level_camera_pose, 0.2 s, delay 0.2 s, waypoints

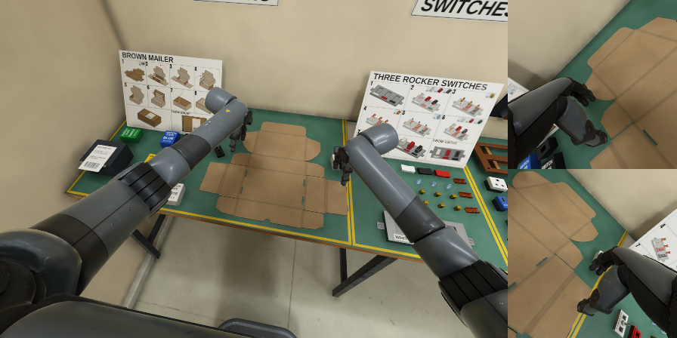R 293 622 471, -3 97 -23, 8 23 97, 66, tips 17 6 124, 27 88 125, 6 89 125, -16 88 121. L -64 620 613, -7 97 -22, -28 -23 -93, 66, tips 17 -6 124, 27 -88 125, 6 -89 125, -16 -88 121. Base. Head 10 52. Camera 1514, 0 79 62, 100 0 0
R573656368497597477508523597066t500500500i500500500m500500500r500500500 L484655403493597478472477407066t500500500i500500500m500500500r500500500 B500500500 E500500

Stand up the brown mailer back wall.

R573656368497597477508523597065t500501500
